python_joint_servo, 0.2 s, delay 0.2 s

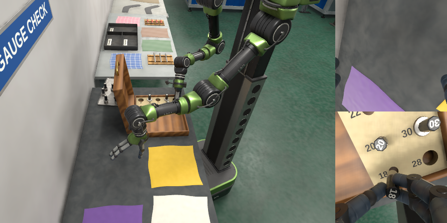R joints -20 -33 128 23 -64 141, 282 -108 96, -2 -2 -100, -58 -82 3, 6, tips 0 -13 144, 12 10 146, -12 11 146. L joints 0 37 56 0 -104 0, 727 221 135, 48 0 -88, -88 0 -48, 126, tips 0 75 145, 12 -74 147, -12 -74 147. Torso joints 781. Base. Camera 919 875 1015, -38 -65 -66, -89 45 7
right.servo_j([-0.347, -0.571, 2.233, 0.410, -1.119, 2.456])
right.gripper.move(0.006)
right.move_thumb(0.000, -0.013, 0.144)
right.move_index(0.012, 0.010, 0.146)
right.move_middle(-0.012, 0.011, 0.146)
left.servo_j([0.000, 0.648, 0.971, 0.000, -1.818, 0.000])
left.gripper.move(0.126)
left.move_thumb(0.000, 0.075, 0.145)
left.move_index(0.012, -0.074, 0.147)
left.move_middle(-0.012, -0.074, 0.147)
torso.move(0.781)
base.move(0.000, 0.000, 0.000)

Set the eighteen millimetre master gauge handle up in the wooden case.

right.servo_j([-0.342, -0.575, 2.229, 0.414, -1.114, 2.447])
right.gripper.move(0.000)
right.move_thumb(0.000, -0.001, 0.140)
right.move_index(0.012, -0.002, 0.141)
right.move_middle(-0.012, -0.002, 0.140)
